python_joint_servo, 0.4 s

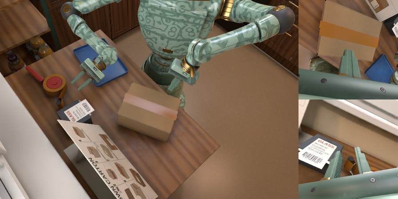R joints 55 62 -78 123 13 -108 -79, 537 -363 145, 86 -47 -18, -30 -77 56, 30. L joints 136 26 -123 108 -83 53 52, 502 52 249, 24 -31 -92, -11 -95 30, 0. Torso joints 292. Base. Camera 1070 6 1054, -52 -3 -86, -22 97 9
right.servo_j([0.963, 1.074, -1.360, 2.153, 0.232, -1.892, -1.383])
right.gripper.move(0.030)
left.servo_j([2.379, 0.456, -2.149, 1.884, -1.445, 0.933, 0.909])
left.gripper.move(0.000)
torso.move(0.292)
base.move(0.000, 0.000, 0.000)

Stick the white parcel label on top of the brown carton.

right.servo_j([1.049, 0.988, -1.642, 2.057, -0.116, -1.814, -1.786])
left.servo_j([2.380, 0.457, -2.148, 1.883, -1.444, 0.934, 0.908])
